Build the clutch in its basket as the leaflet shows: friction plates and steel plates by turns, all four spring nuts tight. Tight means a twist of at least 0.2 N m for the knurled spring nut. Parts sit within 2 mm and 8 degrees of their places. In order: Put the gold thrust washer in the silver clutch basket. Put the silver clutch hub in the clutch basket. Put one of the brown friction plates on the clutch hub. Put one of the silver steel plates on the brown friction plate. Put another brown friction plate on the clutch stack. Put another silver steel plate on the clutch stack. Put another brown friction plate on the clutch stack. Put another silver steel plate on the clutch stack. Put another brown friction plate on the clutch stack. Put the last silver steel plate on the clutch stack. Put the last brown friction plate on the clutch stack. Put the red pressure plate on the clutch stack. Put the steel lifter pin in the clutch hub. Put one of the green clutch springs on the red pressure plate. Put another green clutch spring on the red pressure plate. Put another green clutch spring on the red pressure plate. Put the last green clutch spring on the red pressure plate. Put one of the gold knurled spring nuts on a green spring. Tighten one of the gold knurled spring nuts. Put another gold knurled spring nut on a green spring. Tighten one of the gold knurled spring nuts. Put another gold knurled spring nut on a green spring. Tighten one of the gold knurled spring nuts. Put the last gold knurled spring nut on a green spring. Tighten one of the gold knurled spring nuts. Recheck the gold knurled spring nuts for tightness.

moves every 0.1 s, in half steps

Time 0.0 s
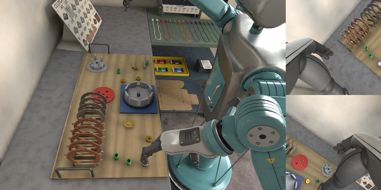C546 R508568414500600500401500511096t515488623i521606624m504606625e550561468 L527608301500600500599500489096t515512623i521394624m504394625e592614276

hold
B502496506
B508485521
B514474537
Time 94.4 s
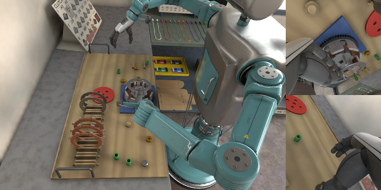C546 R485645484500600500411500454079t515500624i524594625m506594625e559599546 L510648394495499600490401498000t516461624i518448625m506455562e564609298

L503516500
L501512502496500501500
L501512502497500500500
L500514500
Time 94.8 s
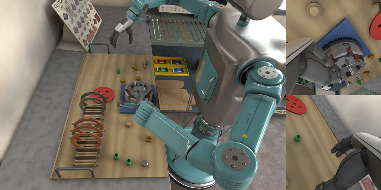C546 R485645484500600500411500454079t515500624i524594625m506594625e559599546 L511651394495502600490401502000t516461624i518448625m506455562e563609299

L500518500
L500520500
L500518500e497502503
L500512500e497496500
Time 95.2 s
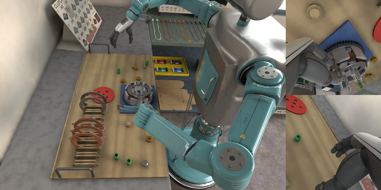C546 R485645484500600500411500454079t515500624i524594625m506594625e559599546 L511655394496502600489401502000t516461624i518448625m506455562e563610299

Le500500500
hold
hold
hold
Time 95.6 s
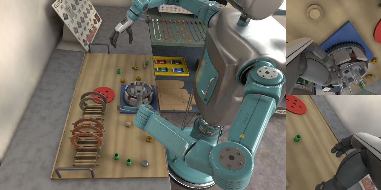C546 R485645484500600500411500454079t515500624i524594625m506594625e559599546 L511656394495502600489401502000t516461624i518448625m506455562e563610299

Lt501493498i500506498
Lt501498499i500502499
Lt500501500i500499500
Lt500501500
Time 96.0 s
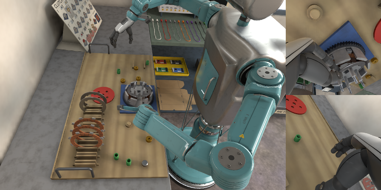C546 R485645484500600500411500454079t515500624i524594625m506594625e559599546 L510656394495502600489401502000t516462624i517448625m506455562e563610299

Lt500501500i500498500
Lt500502500i500498500
Lt501503500i500496500
hold
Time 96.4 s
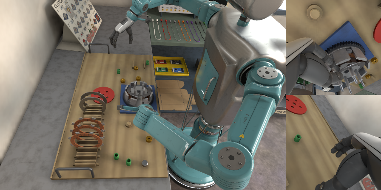C546 R485645484500600500411500454079t515500624i524594625m506594625e559599546 L510655394495502600489401502000t516464624i517446625m506455562e563610299

Lt501500500i500497500
Lt500499500i500498500
L501500494t499500500i499496500m500500501
L501496463t499501500i498495500m500501505
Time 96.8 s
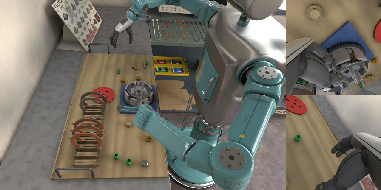C546 R485645484500600500411500454079t515500624i524594625m506594625e559599546 L510656394496502600489401502001t517465624i517443625m506455562e563610299

L503494436t499502500i498495500m500501504
L504494451m500501507
L501498482t499501500i499500500
Li500502500m500499504
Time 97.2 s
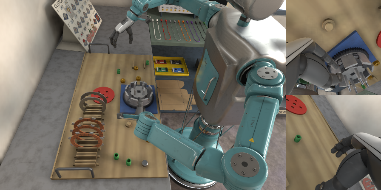C546 R485645484500600500411500454079t515500624i524594625m506594625e559599546 L511655384495502600489401502005t516467624i515437625m506457570e568610296

Lm500500502
L500496500m500500503
L500484497m500500503
L499466493
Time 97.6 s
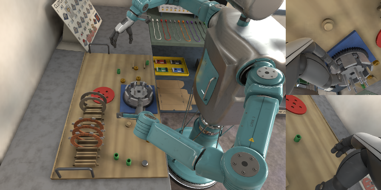C546 R485645484500600500411500454079t515500624i524594625m506594625e559599546 L511653384496502600489401502004t515467624i516439625m506456573e568609296

L496446485496500501500m500500501
L492434478488498502500
L486438473480496503500
L478450469472496507500
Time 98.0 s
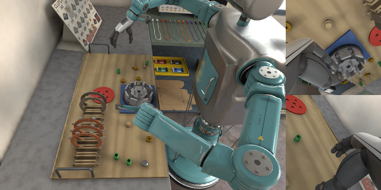C546 R485645484500600500411500454079t515500624i524594625m506594625e559599546 L509641380494511599491401510004t515467624i516439625m506456574e570603294

L471462467465496508500e488458504
L468470467462496507500
L468478467462494507500
L469488468462494507500
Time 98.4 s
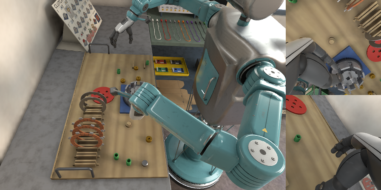C546 R485645485500600500411500454079t515500624i524594625m506594625e559599546 L503635372489536593495407536004t515467624i516439625m506456574e567595296

L469492468462494507500
L469494468462496507500
L471496470462496507500
L471496470462494507500
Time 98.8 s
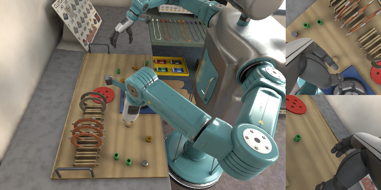C546 R485645484500600500411500454079t515500624i524594625m506594625e559599546 L496635364484559579498420560004t515467624i516439625m506456574e562590299

L468496469462494510500
L468496469462494510500
L469496471462494507500e476470524
L471498470462494507500e473470530
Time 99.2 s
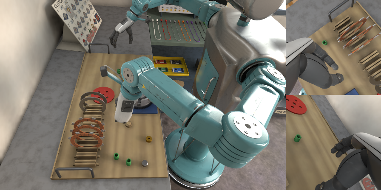C546 R485645484500600500411500454079t515500624i524594625m506594625e559599546 L489635357476578559500440580004t515467624i516439625m506456574e557585304

L471498470462494507500e473478530
L471498470462494507500
L469498471461494509500
L469498471461494509500
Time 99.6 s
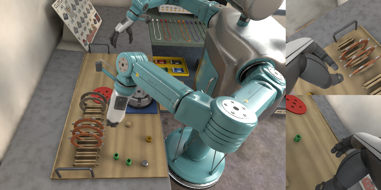C546 R485645484500600500411500454079t515500624i524594625m506594625e559599546 L483635350471588537499461592004t515467624i516439625m506456574e551581310

L469498471462496507500
L469500471463494509500
L472508474466494509500
L472516479472496507500
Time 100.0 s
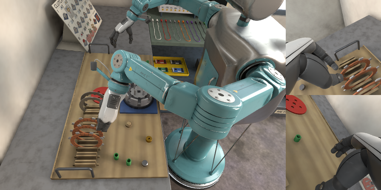C546 R485645484500600500411500454079t515500624i524594625m506594625e559599546 L475635342464593508496490599004t515467624i516439625m506456574e546580317

L477520485481498502500
L484520493488498502500
L493514498
hold
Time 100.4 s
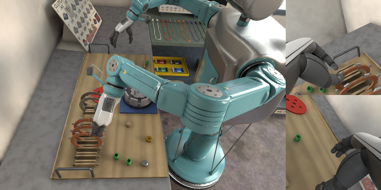C546 R485645484500600500411500454079t515500624i524594625m506594625e559599546 L472639340462593498495500600004t515467624i516439625m506456574e542582320

hold
L500500500
hold
L497506500
L495512497
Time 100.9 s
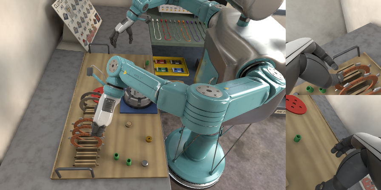C546 R485645484500600500411500454079t515500624i524594625m506594625e559599546 L471639340462592498495500600004t515467624i516439625m506456574e542583320

L492520496501502502500
L490524498
L492520499
L493514501e495502507
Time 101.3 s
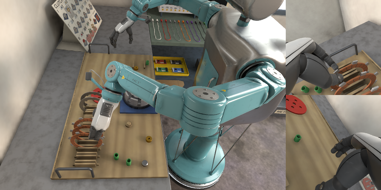C546 R485645484500600500411500454079t515500624i524594625m506594625e559599546 L470643339461592499496500600004t515467624i516439625m506456574e542585321

L497508500e497498505
hold
hold
Lt500498500i500502500
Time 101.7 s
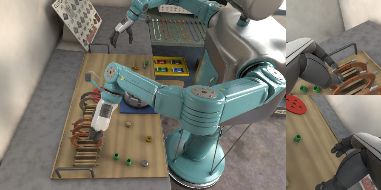C546 R485645484500600500411500454079t515500624i524594625m506594625e559599546 L469645339461592499496500600004t515467624i516439625m506456574e541585321

Lt500496500i500504500
Li500505500
Lt500496500i501505500
Lt500496500i501505500
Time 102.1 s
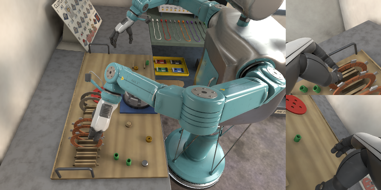C546 R485645484500600500411500454079t515500624i524594625m506594625e559599546 L469645339461592499496500600000t515463624i516444626m506456574e541585321

Lt500496500i501505500
Lt500498500
Lt500497499i500504498
Lt500493497i501508496m500500497
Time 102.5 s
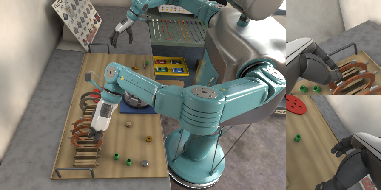C546 R485645484500600500411500454079t515500624i524594625m506594625e559599546 L469645339461592499496500600000t515462625i517447626m506456574e541585321

Lt501490496i502509496
Lm500500497
L500498500m500500497
L500488500m500500497
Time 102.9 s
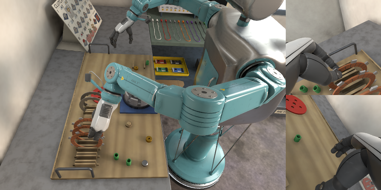C546 R485645484500600500411500454079t515500624i524594625m506594625e559599546 L469644339461592499496500600000t516460624i517447625m506456570e541585321

L500474500i501510497m500500497
L504454502
L508434501m500500497
Re500502500 L521418501e518458491
